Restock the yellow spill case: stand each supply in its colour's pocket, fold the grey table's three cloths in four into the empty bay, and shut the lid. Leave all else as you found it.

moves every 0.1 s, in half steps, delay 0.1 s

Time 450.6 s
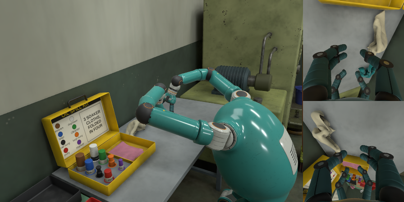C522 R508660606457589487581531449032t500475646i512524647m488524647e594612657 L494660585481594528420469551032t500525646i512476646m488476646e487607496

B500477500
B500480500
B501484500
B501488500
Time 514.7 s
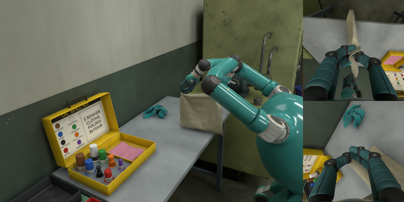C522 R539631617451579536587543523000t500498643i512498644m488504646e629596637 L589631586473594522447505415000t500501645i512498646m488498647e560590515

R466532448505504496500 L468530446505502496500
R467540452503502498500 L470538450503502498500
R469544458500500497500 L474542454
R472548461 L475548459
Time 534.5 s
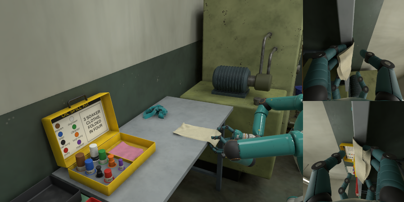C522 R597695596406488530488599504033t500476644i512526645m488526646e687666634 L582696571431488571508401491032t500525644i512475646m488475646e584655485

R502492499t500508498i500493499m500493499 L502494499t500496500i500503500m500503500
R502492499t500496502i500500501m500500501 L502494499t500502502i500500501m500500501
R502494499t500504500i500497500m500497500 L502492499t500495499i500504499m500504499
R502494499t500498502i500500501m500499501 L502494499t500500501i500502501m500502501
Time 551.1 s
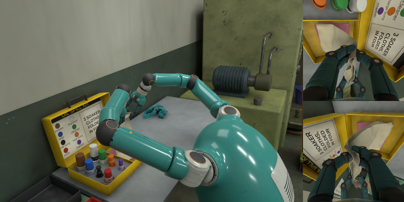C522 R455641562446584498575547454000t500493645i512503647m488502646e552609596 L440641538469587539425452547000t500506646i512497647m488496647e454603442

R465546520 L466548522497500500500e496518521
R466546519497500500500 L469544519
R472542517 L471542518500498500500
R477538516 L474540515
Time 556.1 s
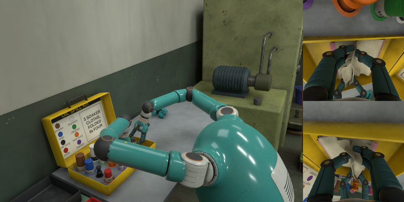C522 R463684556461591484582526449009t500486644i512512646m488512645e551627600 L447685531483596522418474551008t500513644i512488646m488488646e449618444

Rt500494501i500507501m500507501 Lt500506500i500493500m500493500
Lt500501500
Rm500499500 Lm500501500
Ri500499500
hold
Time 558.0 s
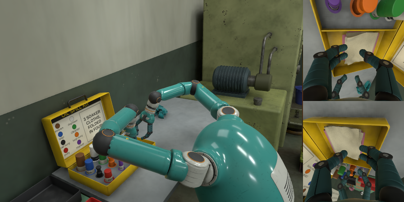C522 R474664551458590490580531450029t500476646i512522647m488522646e559615601 L457664524479594525420469550028t500523645i512477646m488478646e452607437

R531450504510502503500 L521450488502500506500
R529452505508502501500 L521452488502498506500
R528458506508502501500 L517456489502498506500
R519468505507502502500 L512468493501500504500
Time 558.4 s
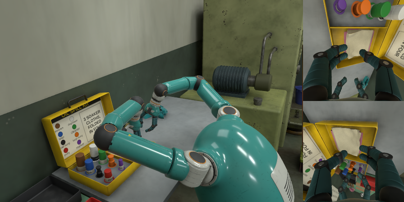C522 R481652552456590497579537451029t500476646i512522647m488522646e564609601 L462652521474593527421463549028t500523645i512477646m488478646e454601434

R512480503 L509480495500500503500
R506490501502500499500 L503490498
R500498500502500499500
hold
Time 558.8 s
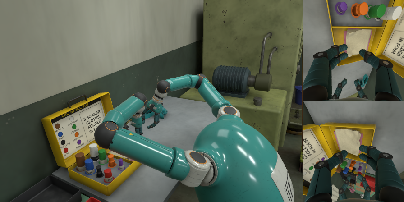C522 R482650553456590499579537451029t500476646i512522647m488522646e565608601 L462650521473592527421463549028t500523645i512477646m488478646e455599434

R500500500
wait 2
B500499500
B500497500
B499494500
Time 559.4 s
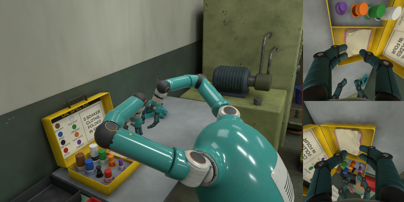C522 R482650553456590499579537451029t500476646i512522647m488522646e565608601 L462650521473592527421463549028t500523645i512477646m488478646e455599435

B499491500
B498488500
L501500502 B498484500
B498481500
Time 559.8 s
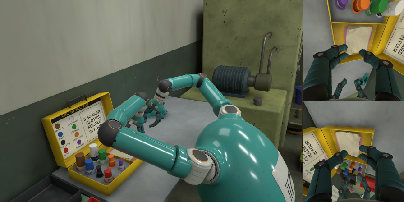C522 R486650557456590499579537451029t500476646i512522647m488522646e569608605 L466650525473592527421463549028t500523645i512477646m488478646e458599439

B497479500
B497477500
B497474500
B496471500
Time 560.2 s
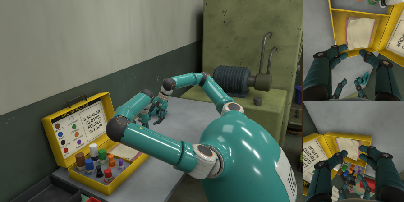C522 R492650565456590499579537451029t500476646i512522647m488522646e575608613 L472650533473592527421463549028t500523645i512477646m488478646e465599447

B496470500
B496468499
B496466499
B495464500
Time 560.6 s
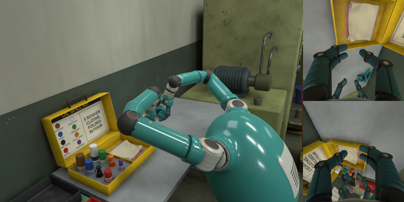C522 R502650576456590499579537451029t500476646i512522647m488522646e584608625 L482650545473592527421463549028t500523645i512477646m488478646e474599458

B495463500
B495463500
B496462500
B496461500
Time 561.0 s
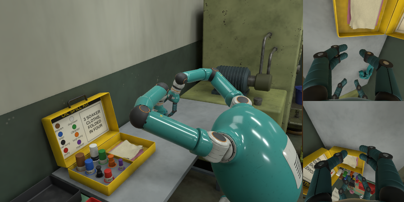C522 R512650589456590499579537451029t500476646i512522647m488522646e595608637 L492650558473592527421463549028t500523645i512477646m488478646e484599471

B495461500
B495461500
B495462500
B495463500
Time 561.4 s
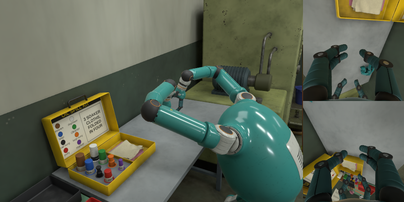C522 R525650605456590499579537451029t500476646i512522647m488522646e606608651 L505650573473592527421463549028t500523645i512477646m488478646e495599484

B495463500
B495465499
B496466499
B496467500
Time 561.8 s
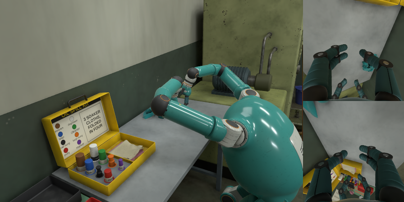C522 R534650615456590499578537451029t500476646i512522647m488522646e616608663 L514650584473592527421463549028t500523645i512477646m488478646e505599497

B496469500
B496472500
B497474500
B497476500
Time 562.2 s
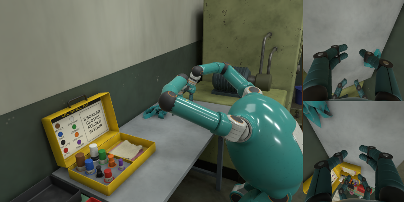C522 R542650625456590499579537451029t500476646i512522647m488522646e625608673 L522650594473592527421463549028t500523645i512477646m488478646e514599507

B497478500
B498481500
B498484500
B498487500
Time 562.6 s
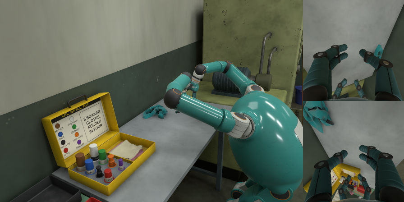C522 R548650633456590499579537451029t500476646i512522647m488522646e630608680 L528650601473592527421463549028t500523645i512477646m488478646e519599514

B499491500
B499494500
B500496500
hold
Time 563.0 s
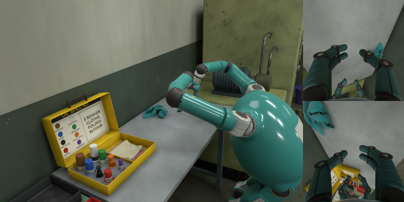C522 R549650635456590499579537451029t500476646i512522647m488522646e632608682 L529650603473592527421463549028t500523645i512477646m488478646e521599516

hold
hold
hold
hold
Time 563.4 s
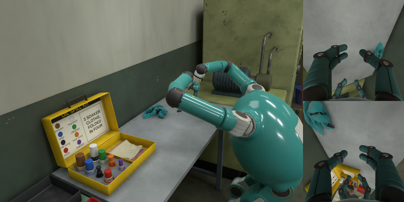C522 R549650635456590499579537451029t500476646i512522647m488522646e632608682 L529650603473592527421463549028t500523645i512477646m488478646e521599516

hold
R496502511500502500500
R491504525497506500500
R485506540496510501500
R480508552496512501500
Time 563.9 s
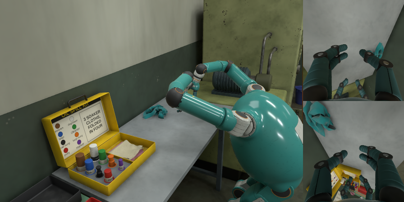C522 R548651638456590499577537448029t500476646i512522647m488522646e633609683 L529650603473592527421463549028t500523645i512477646m488478646e521599516

R476508563494516499500
R472510571493518501500
R471510574494518502500
R473510575496518501500
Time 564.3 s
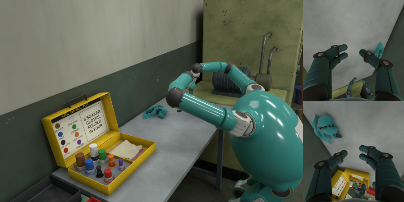C522 R542653653456590500570534437029t500476646i512522647m488522646e635612685 L529650603473592527421463549028t500523645i512477646m488478646e521599516

R470512575494520499500e498506501
R467518572493520501500
R467520567494518502500
R467526567496518501500
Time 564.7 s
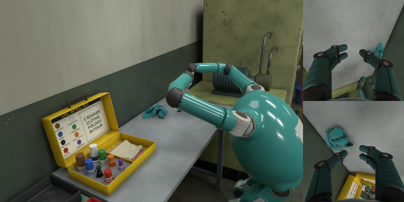C522 R535656669456590502560531426029t500476646i512522647m488522646e633615685 L529650603473592527421463549028t500523645i512477646m488478646e521599516

R465530566496518501500
R463534563494518502500
R462534561494518502500
R463534560496518501500
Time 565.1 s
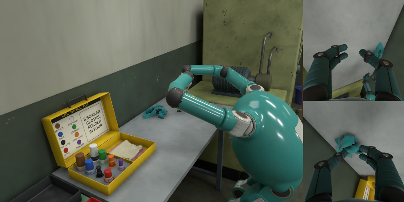C522 R528663683456590503549527417029t500476646i512522647m488522646e627620684 L529650603473592527421463549028t500523645i512477646m488478646e521599516

R468530550496516501500e467514490
R474526541496512501500e474508490
R481516530498508501500
R488510520498506501500
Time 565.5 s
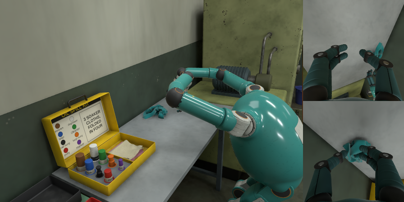C522 R521669694457590505540524412029t500476646i512522647m488522646e620623682 L529650603473592527421463549028t500523645i512477646m488478646e521599516

R495506509
R498502501
hold
hold
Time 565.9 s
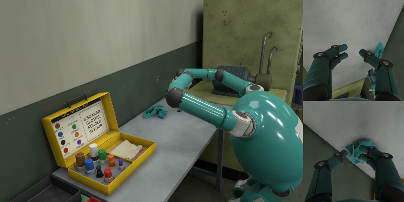C522 R520670696456590505539524411029t500476646i512522647m488522646e620624682 L529650603473592527421463549028t500523645i512477646m488478646e521599516

R496502501498502501500t500501500
R492506503496502501500i500499500
R490512503491504502500t500505499i500496499m500497499
R485516504488504501500t500503500i500497500m500497500
R481520505485504504500t500506498i500495499m500496499
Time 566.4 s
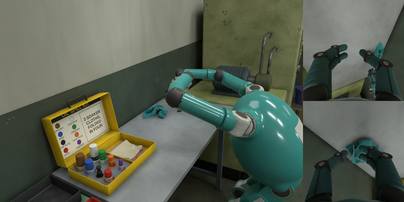C522 R518672696456590502536520409024t500479645i512520646m488521646e617626681 L529650603473592527421463549028t500523645i512477646m488478646e521599516

R478520505484506505500t500501500i500498500m500498500
R478522505484506505500t500504499i500497499m500498499
R481522505485506504500t500508497i500494498m500494498
R481524505487506503500t500501500i500499500m500499500
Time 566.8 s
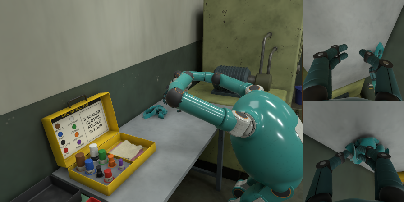C522 R513677697452588492532508405014t500485644i512516645m488517645e612631679 L529650603473592527421463549028t500523645i512477646m488478646e521599516

R481524502490504503500t500505499i500496499m500496500
R482524499t500497502i500502501m500502501
R483524498t500496502i500503501m500501501
R488522497
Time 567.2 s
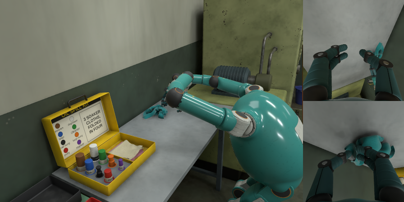C522 R509683697451587489530504405014t500485645i512515646m488516646e607635676 L529650603473592527421463549028t500523645i512477646m488478646e521599516

R490518497i500502501m500501501
R492512499
R494508499
hold
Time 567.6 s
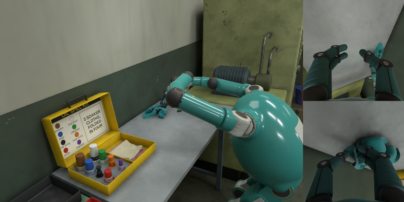C522 R507686697451587489530505405018t500482645i512517647m488517647e605636674 L529650603473592527421463549028t500523645i512477646m488478646e521599516

hold
hold
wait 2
R496502498
R495506497t500504500i500496500m500496500
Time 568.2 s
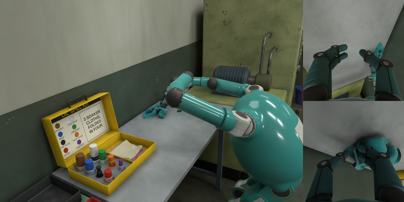C522 R507686697451587489530505405018t500482645i512517647m488517647e605637674 L529650603473592527421463549028t500523645i512477646m488478646e521599516

Rt500505500i500495500m500495500
Rt500505500i500495500m500495500
R500500500t500505500i500495500m500495500
Rt500505500i500495500m500495500
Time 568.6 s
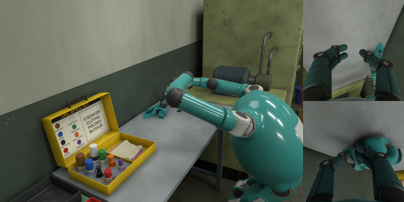C522 R507687696451587489530505405007t500488646i512512647m488512647e604637674 L529650603473592527421463549028t500523645i512477646m488478646e521599516

Rt500505500i500495500m500495500
Rt500505500i500495500m500495500
Rt500505500i500494500m500495500
Rt500506500i500494500m500494500
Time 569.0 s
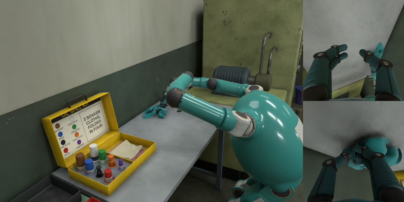C522 R507687696451587489530505405000t500492646i512507647m488508648e604637674 L529650603473592527421463549028t500523645i512477646m488478646e521599516

Rt500505499i500493499m500493499
Rt500509496i500492497m500492497
Rt500523488i500482491m500482491
Rt500533478i500473484m500473484
Rt500535476i500472483m500471483
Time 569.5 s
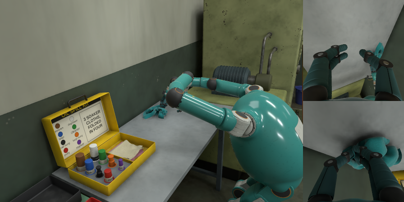C522 R507687696451587489530505405000t500495646i512504647m488505648e604637674 L529650603473592527421463549028t500523645i512477646m488478646e521599516

Rt500533476
Rm500474484
hold
hold
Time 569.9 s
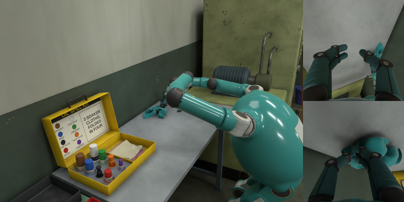C522 R507687696451587489530505405000t500496646i512503647m488503647e604637674 L529650603473592527421463549028t500523645i512477646m488478646e521599516

hold
hold
R500490500
R502478499
R502464496
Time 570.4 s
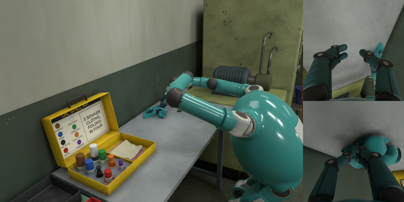C522 R507685696451587489530505405000t500496646i512503647m488503647e605636674 L529650603473592527421463549028t500523645i512477646m488478646e521599516

R503456495
R505446493
R507440492e507462502
R507436489
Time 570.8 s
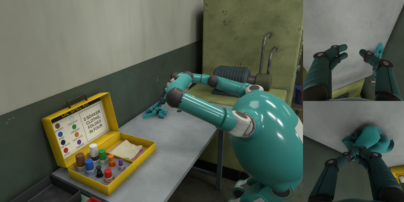C522 R508673695451587489530505405000t500496646i512503647m488503647e606630675 L529650603473592527421463549028t500523645i512477646m488478646e521599516

R507436487
R507438487502498499500
R509438485504496499500
R509440483510494500500
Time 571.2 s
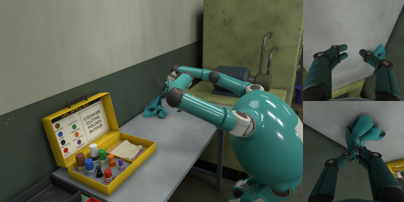C522 R509659692451587490531506405000t500496646i512503647m488503647e608622674 L529651603473592527421463549028t500523645i512477646m488478646e521599516

R509440480514490499500
R511440479514490499500
R511442479513492500500
R513442477512492499500e509458493
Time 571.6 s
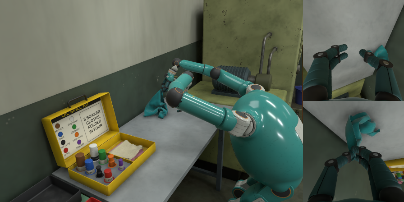C522 R512646687452588496537516409000t500496646i512503647m488503647e610615674 L529650603473592527421463549028t500523645i512477646m488478646e521599516

R513440477512492499500e510456490
R513438477513492500500e507468492
R513440477513492500500e505468491
R511444476512490499500
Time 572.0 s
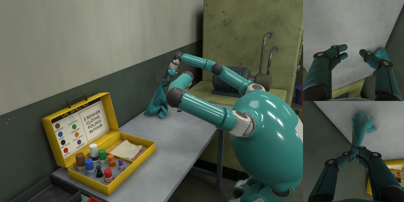C522 R515631682453588502543525414000t500496645i512502646m488503647e612607672 L529651603473592527421463549028t500523645i512477646m488478646e521599516

R513442474513490497500
R516442475514492499500
R517444474513492500500
R519446472513492500500
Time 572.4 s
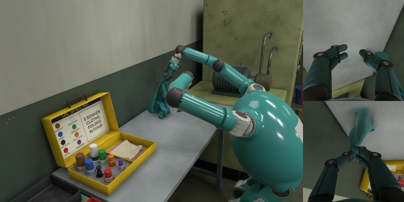C522 R518618676453588508549534420000t500497645i512502646m488503647e613600670 L529650603473592527421463549028t500523645i512477646m488478646e521599516

R522446470512492499500
R525448470512492499500
R525450470510492500500
R526452469510492500500t500531478
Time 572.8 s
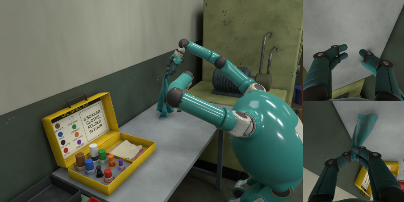C522 R523608670453587512553539425000t500497645i512502646m488503647e615594667 L529650603473592527421463549028t500523645i512477646m488478646e521599516

R528452468510494500500e516466488
R528452468510494500500
R530454466512492499500
R530454466512492499500
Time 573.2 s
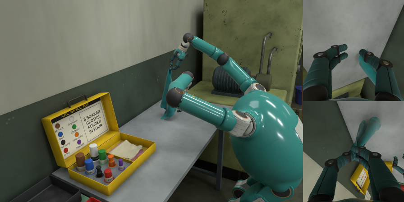C522 R529597663452586517557545432000t500497645i512502646m488503647e619588665 L529650603473592527421463549028t500523645i512477646m488478646e521599516

R530454466509494498500
R526460472507494499500
R520468477507494499500
R515478483507496499500
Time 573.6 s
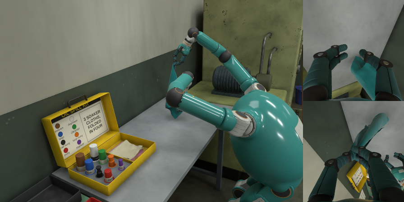C522 R535588657452585520560549438000t500497645i512501646m488504647e621583662 L529650603473592527421463549028t500523645i512477646m488478646e521599516

R510486490
hold
R502498499
hold
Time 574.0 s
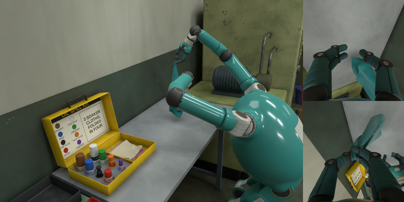C522 R536587656452585521561550439000t500497645i512501646m488504647e621582661 L529650603473592527421463549028t500523645i512477646m488478646e521599516

hold
hold
hold
hold
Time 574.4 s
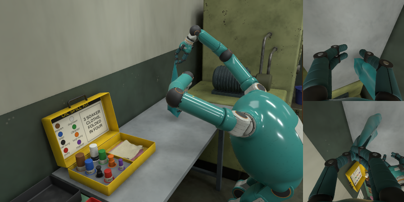C522 R536587655452585521561550439000t500497645i512501646m488504647e621582661 L529650603473592527421463549028t500523645i512477646m488478646e521599516

hold
hold
hold
hold
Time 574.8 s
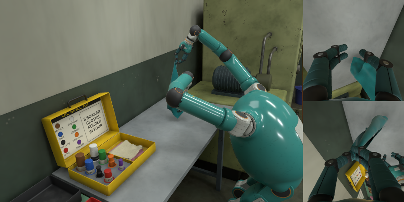C522 R536587655452585521561550439000t500497645i512501646m488504647e621582661 L529650603473592527421463549028t500523645i512477646m488478646e521599516

hold
hold
hold
hold
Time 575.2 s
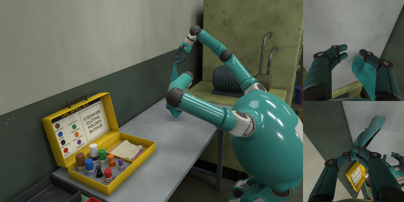C522 R536587655452585521561550439000t500497645i512501646m488504647e621582661 L529650603473592527421463549028t500523645i512477646m488478646e521599516

hold
hold
hold
hold
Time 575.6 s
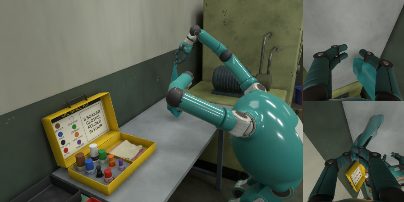C522 R536587655452585521561550439000t500497645i512501646m488504647e621582661 L529650603473592527421463549028t500523645i512477646m488478646e521599516

hold
hold
hold
hold
